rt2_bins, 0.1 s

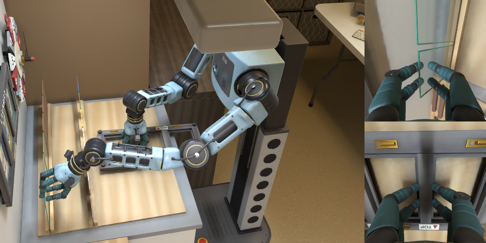R 435 -3 41, 0 0 -100, 100 -4 0, 19, tips 19 -17 131, 19 19 131, -19 19 131, -19 -17 131. L 765 264 148, 74 -1 -68, -68 1 -74, 7, tips 19 12 131, 19 -11 130, -19 -10 130, -19 13 130. Base. Camera 628 1214 1233, -22 -72 -65, -97 24 6

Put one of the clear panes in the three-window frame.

0 128 125 128 128 128 114 244 128 128 128 128 128 128 128 128 128 128 128 128 128 128 128 128 128 128 255 128 128 128 128 128 128 128 128 128 128 128 128 128 128 128
